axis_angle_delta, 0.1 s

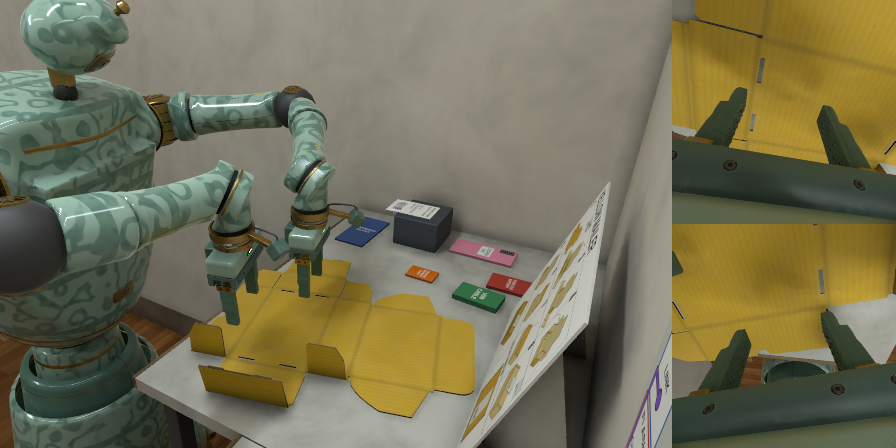R 466 -60 866, -1 11 -99, 6 -99 -11, 70. L 535 81 838, -1 -1 -100, 6 -100 1, 70. Base. Camera 814 -658 1335, -27 86 -43, 95 30 1

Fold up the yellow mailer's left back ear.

right position: 4.5 0.2 -2.5; rotation: -0.99 -0.08 0.11 4.6
left position: 1.9 2.5 2.7; rotation: 0.09 0.98 0.20 0.2
base: 0.0 0.0 0.0
